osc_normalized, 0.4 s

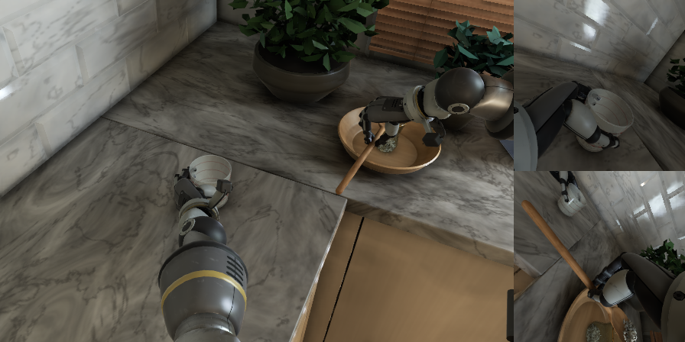R 520 -491 115, 9 -24 -97, 100 -2 9, 4, tips 14 26 104, 17 44 106, 2 42 104, -12 56 103, -24 62 92. L 782 -302 52, -8 -91 -40, -100 9 -1, 70, tips 13 2 104, 18 -81 105, 3 -80 105, -10 -77 102, -23 -77 91. Camera 478 251 657, 26 -69 -67, -92 -40 5

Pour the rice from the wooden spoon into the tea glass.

[-0.003, -0.034, 0.065, 0.245, -0.040, 0.000, 1.00, 0.000, 0.000, 0.000, 0.000, 0.000, 0.000, 0.000, 0.000, 0.000, 0.000, 0.000, 0.000, 0.000, 0.000, 0.000, 0.000, 0.000, 0.000, 0.000, 0.000, 0.000, -0.83, 0.004, 0.037, -0.004, -0.003, -0.027, -0.004, 0.000, -0.015, 0.000, 0.000, -0.015, 0.000, 0.000, -0.015, -0.007]
